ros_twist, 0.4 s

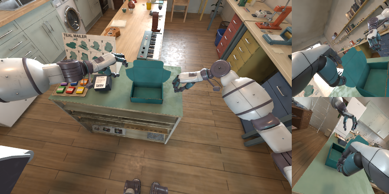R 622 -123 929, 3 26 -97, 11 96 26, 0, tips 21 51 152, 30 64 155, 6 62 153. L 626 225 1049, 47 -34 -82, -62 53 -57, 52, tips 21 -21 153, 30 -94 155, 6 -94 155. Base. Head 8 55. Camera 140 10 1503, 57 8 -82, 14 -99 0

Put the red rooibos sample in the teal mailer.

right_twist: {linear: {x: 0.000, y: 0.000, z: 0.000}, angular: {x: 0.00, y: 0.00, z: 0.00}}
right_gripper: {position: 0.000}
right_thumb: {thumb_x: -0.003, thumb_y: -0.022, thumb_z: 0.008}
right_index: {index_x: 0.001, index_y: 0.018, index_z: 0.007}
right_middle: {middle_x: 0.000, middle_y: 0.008, middle_z: 0.003}
left_twist: {linear: {x: -0.026, y: 0.078, z: -0.068}, angular: {x: 0.22, y: 0.28, z: 0.27}}
left_gripper: {position: 0.052}
left_thumb: {thumb_x: 0.000, thumb_y: 0.000, thumb_z: 0.000}
left_index: {index_x: 0.000, index_y: 0.000, index_z: 0.000}
left_middle: {middle_x: 0.000, middle_y: 0.000, middle_z: 0.000}
cmd_vel: {linear: {x: 0.000, y: 0.000}, angular: {z: 0.000}}
head: {pan: 0.00, tilt: 0.00}
